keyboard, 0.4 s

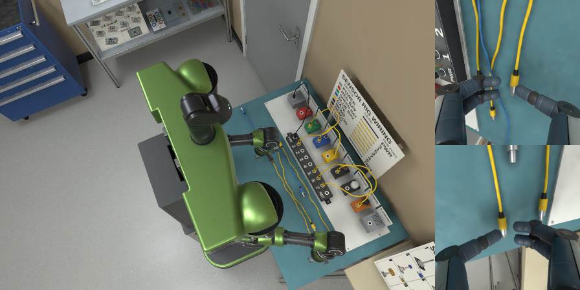R 306 1556 106, 28 96 2, 88 -27 39, 17, tips 0 -18 129, 12 17 130, -12 17 131. L 95 1555 608, 29 93 22, -86 35 -36, 20, tips 0 19 130, 12 -18 131, -12 -19 131. Base. Camera 2434, -10 92 39, 99 11 0

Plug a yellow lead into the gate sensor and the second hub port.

R> a2 f24 w2 k1 j4 z4 thumb 0 -1 0 index 0 1 0 middle 0 1 0 L> a3 f24 w2 k1 j3 x1
